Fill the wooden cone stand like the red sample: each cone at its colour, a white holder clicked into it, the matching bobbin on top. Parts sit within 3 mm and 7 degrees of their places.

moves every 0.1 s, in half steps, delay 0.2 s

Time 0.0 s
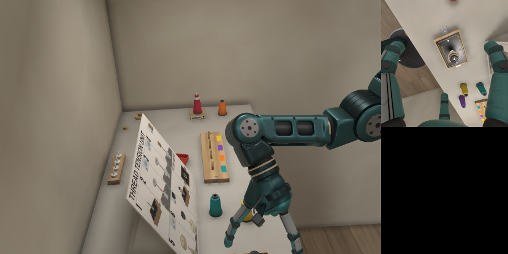C529 R530663411500600500438500579148t500416653i573542653m427542653e584605436

hold
R492500503500496500500t500506500i495497500m505497500
R479500508500490502500t500512500i490494500m510494500
R458500515499474508500t500511500i490494500m510494500
R437502523497456517500t500509500i491495500m509495500
R432504530498440527500t500506500i491495500m509495500
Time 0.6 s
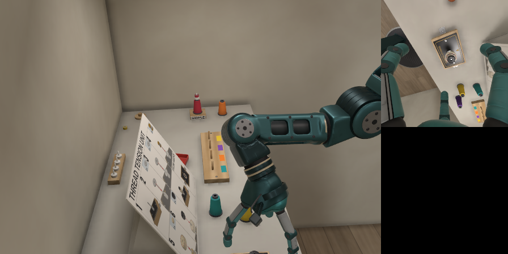C529 R525663413498600500432498573130t500427653i563537653m437537653e580601436

R439506535504430534500t500505500i491495500m509495500
R453510536511426539500t500505500i491495500m509495500
R468512538515424540500t500507500i491495500m509495500
R487516541522422537500t500508500i490494500m510494500
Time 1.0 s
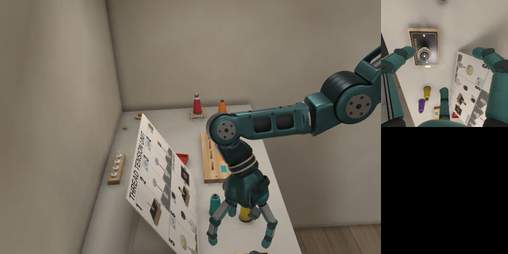C529 R512664420476597496408479533109t500434653i553531653m447531653e574595437

R499516545529422530500t500508500i490494500m510494500
R508512549534422521500t500508500i490494500m510494500
R514508557538424512500t500508500i490494500m510494500
R516506560541424501500t500508500i489494500m511494500
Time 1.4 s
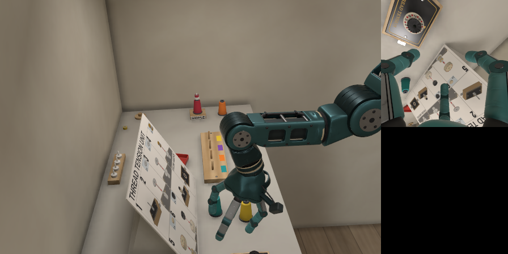C529 R510667431458591494415459466081t500446653i540523653m460523653e584605438

R519502562541422493500t500510500i489494500m511494500
R519500566540422485500t500512500i489493500m511493500
R520500568537422481500t500512500i495497500m505497500
R522504567531422479500t500513499i495497499m505497499
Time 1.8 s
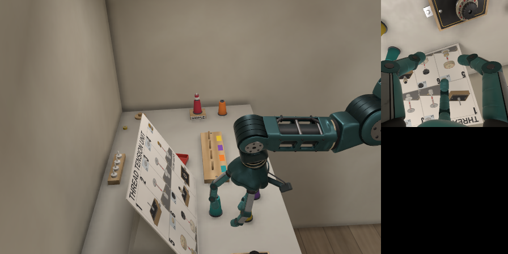C529 R515668445467594499448481417052t500459653i527515653m473515653e589610439

R524508567527420477500t500507499i498499499m502499499
R526512571522418476500t500506498i489494496m511494496
R528518572518418477500t500502500i499499500m501499500
R528526572512418478500t500503501
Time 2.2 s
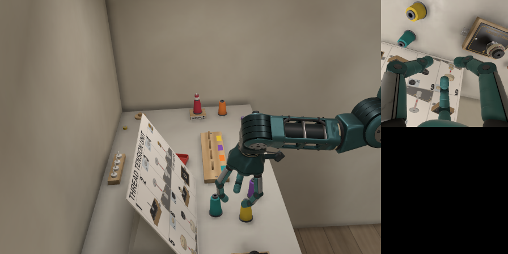C529 R520670459484599501503501400035t500469651i520512651m480512651e595614443

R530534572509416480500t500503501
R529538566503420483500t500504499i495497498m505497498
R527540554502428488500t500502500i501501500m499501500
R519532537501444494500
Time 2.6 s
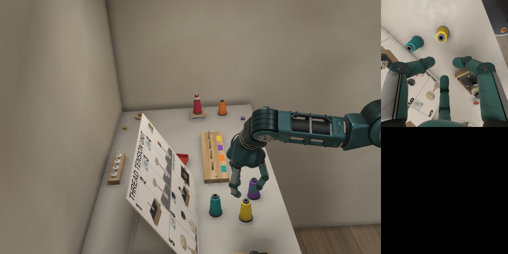C529 R526676472497600500552502415035t500472652i522513652m478513652e603619450

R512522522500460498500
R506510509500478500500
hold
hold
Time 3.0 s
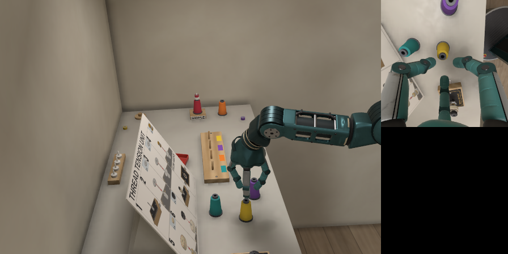C529 R528681478500600500577500436037t500473652i523513652m477513652e607620453

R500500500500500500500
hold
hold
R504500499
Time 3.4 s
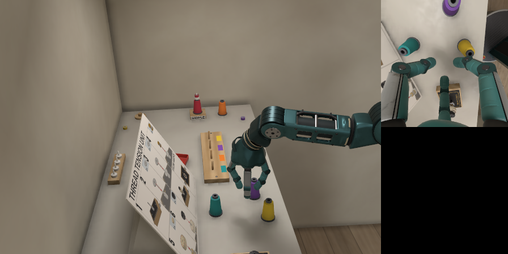C529 R528681478500600500577500436037t500473652i523514652m477514652e607620453

R516498499
R533496501
R555496501
R567498501
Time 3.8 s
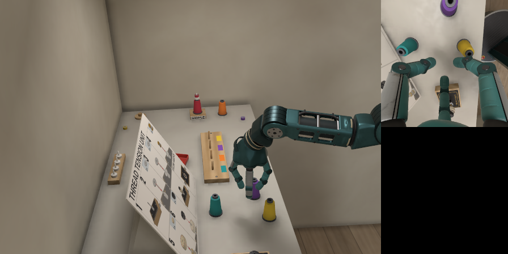C529 R533680478500600500577500436037t500473652i523514652m477514652e610622452

R559504502
R539508504
R517506503500500498500
hold
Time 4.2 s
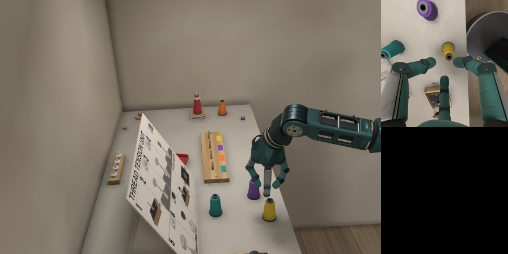C529 R544681478499600500577501436037t500473652i523514652m477514652e621625451

R498500498
hold
R502500500
hold
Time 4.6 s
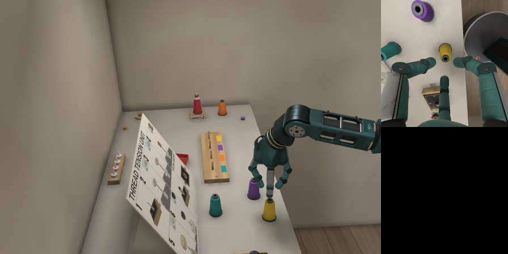C529 R544681478500600500577500436037t500473652i523514652m477514652e621625451

hold
hold
R500500500
hold
hold
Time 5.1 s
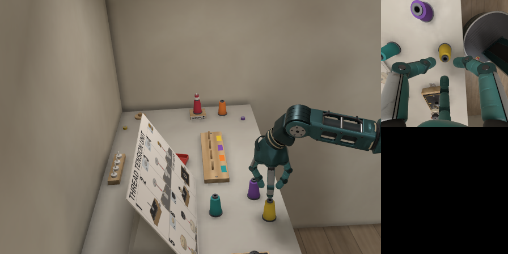C529 R544681478500600500577500436037t500473652i523514652m477514652e622625451

R502512502
R502526502
R504542499
R502550500
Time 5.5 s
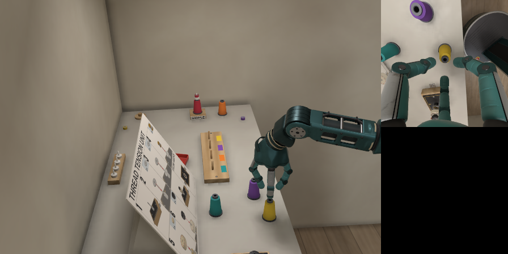C529 R544684478500600500577500436037t500473652i523514652m477514652e622625451

R502552500
R500548500
R500536500
R500524500
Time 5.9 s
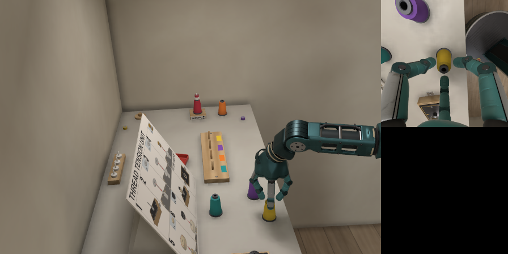C529 R545694478500600500577499436037t500473652i523514652m477514652e621625451

R500512500
hold
hold
Rt500503500i499499500m501499500
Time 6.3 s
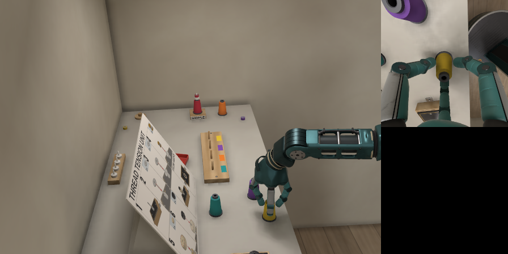C529 R545698478500600500577500436037t500473652i523514652m477514652e620625451

R500500500t500505500i497498500m503498500
R500502500t500505500
Rt500504500i497498500m503498500
Ri497498500m503498500
Rt500501500i500500501m501500500
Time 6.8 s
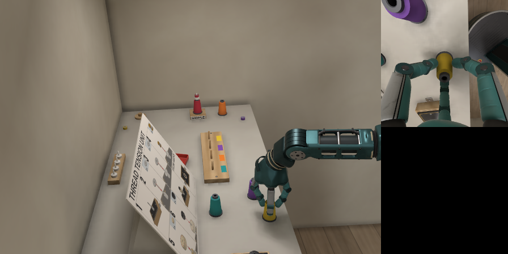C529 R545698478500600500577500436030t500478653i521512652m479512652e620625451

Rt500505498i495497498m505497498
Rt500509496i490494495m510494495
Rt500511495i488493494m513493494
hold
Rt500509496
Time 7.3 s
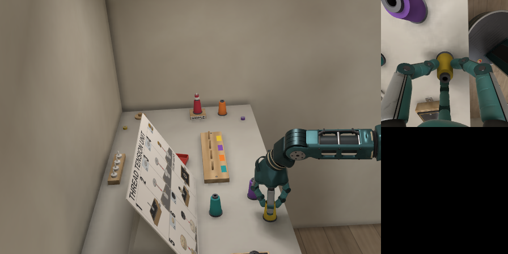C529 R545698478500600500577500436025t500481652i518511652m481511652e620625451

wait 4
R498498500
hold
hold
hold
R500486500
R502468502
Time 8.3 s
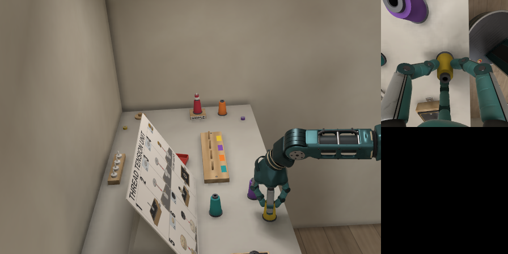C529 R544698478500600500577500436025t500481652i518511652m481511652e620625451

R507444505500502500500
R512426510500504500500
R517420515500506500500t500510496m513492494
R521426519500506500500t500511495i487493493m515491492
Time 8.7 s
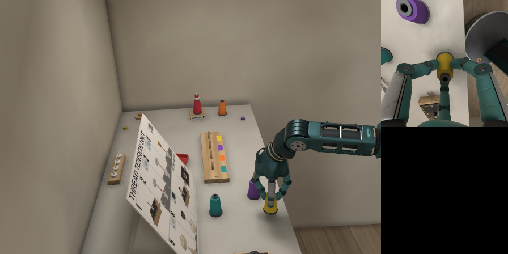C529 R546685480500600500575500434025t500481652i518511652m481511652e623626451

R519444515500506498500t500513494i485492492m517490491
R514464510500504498500i484491492
R507484505t500511495i487493494m515491493
R502496502500502500500t500509496i490495495m512493494
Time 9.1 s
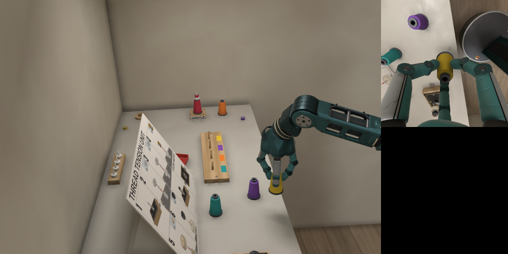C529 R550674483500600500573500432025t500481652i518510651m481511651e625626451

R500500500
hold
hold
B505500498
B515500495
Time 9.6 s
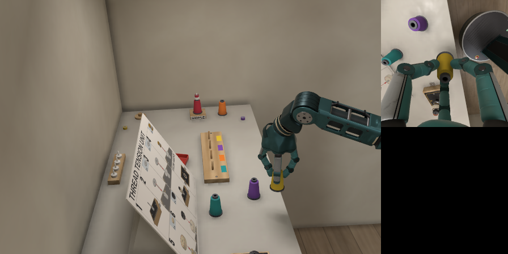C529 R550674483500600500572500431025t500481652i518511651m481511652e625626451

B526500490
B536500486
B545499483
B553499480
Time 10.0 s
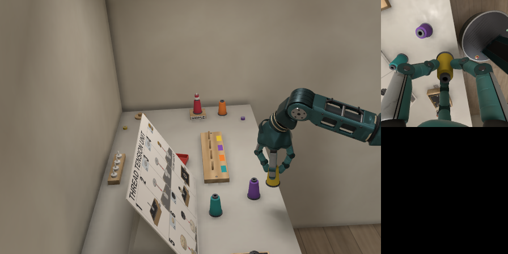C529 R544674495500600500570501429025t500481652i518511651m481511652e620626459

B559499478
R500500502 B564499477
B568498475
B570498474
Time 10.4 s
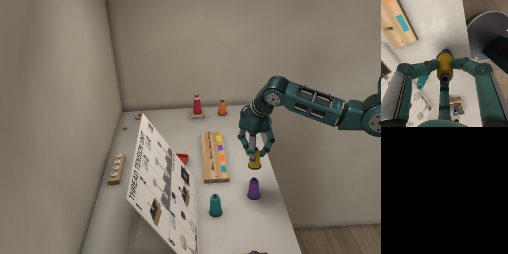C529 R534674522500600500566500424025t500481652i518511651m481511652e607626481

B570498475
R500500502 B568498476
B564499477
B558499480
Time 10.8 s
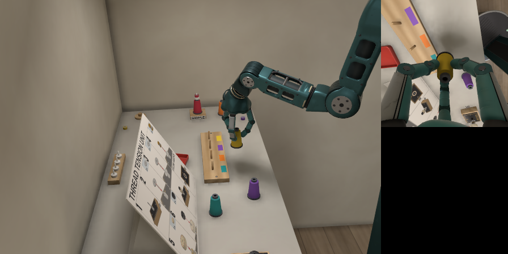C529 R524674556500600500559500420025t500481652i518511651m481511652e594626508

B552499481
B543499483
B534499488
B524500492
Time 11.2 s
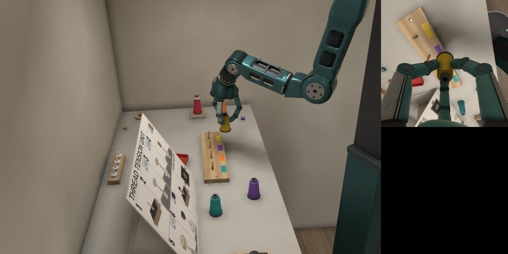C529 R519674577500600500555500417025t500481652i518511651m481511652e585626529

B514500496
B507500502
B509500515
R501498496 B517500534
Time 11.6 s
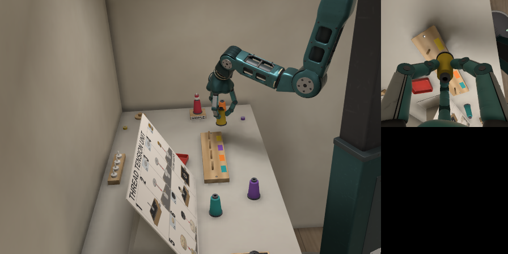C529 R517674585500600500554500416025t500481652i518511651m481511652e583626536

B526501551
R493504505 B532502562
Ri490495496 B534502565
B531502560
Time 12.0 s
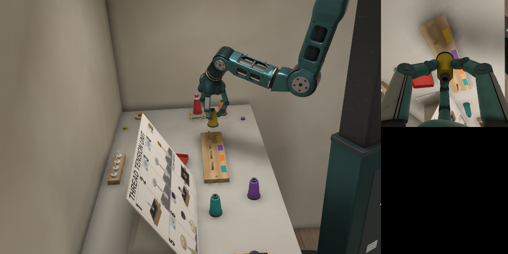C529 R503674580500600500565500424025t500481652i518511651m481511652e575626541

B526501550
B517501533
R506496497 B508500514
R506498501
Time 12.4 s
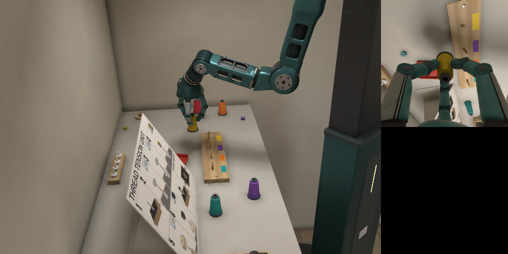C529 R488674574500600500575500434025t500481652i519511652m481511652e565626546

R504498501
hold
hold
hold
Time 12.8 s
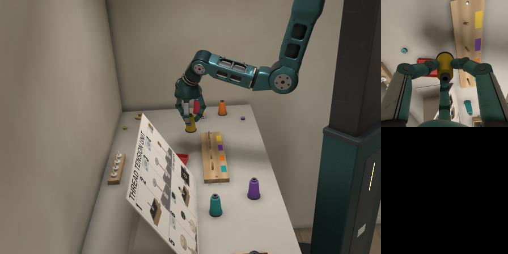C529 R488674574500600500576500435025t500481652i519511652m481511652e565626546

R510502509500502500500
R526504520500506500500
R544508535500512500500
R557512549500516500500
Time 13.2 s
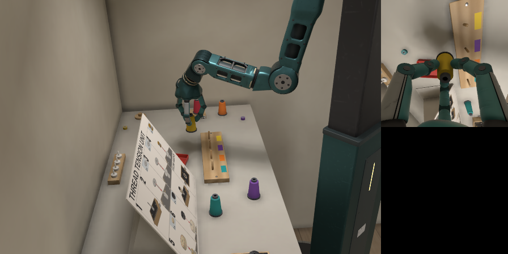C529 R490675576500600500574500433025t500481652i519511652m481511652e566626546

R562520552500518500500
R557526547500518500500
R542526533502516500500
R526520520502512500500
